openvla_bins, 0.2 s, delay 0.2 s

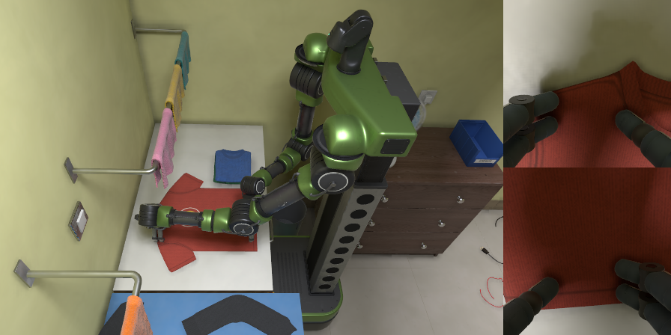R -4 275 1482, -4 68 73, -2 -73 68, 47, tips 0 -33 146, 12 31 147, -12 31 147. L -378 269 1465, -5 68 73, -2 -74 68, 48, tips 0 33 146, 12 -32 147, -12 -32 147. Base. Camera 2075, 5 -68 -73

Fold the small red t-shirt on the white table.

128 129 129 128 128 128 97 128 128 128 128 128 128 128 128 128 128 128 128 128 128 128 97 128 128 128 128 128 128 128 128 128 128 128 128
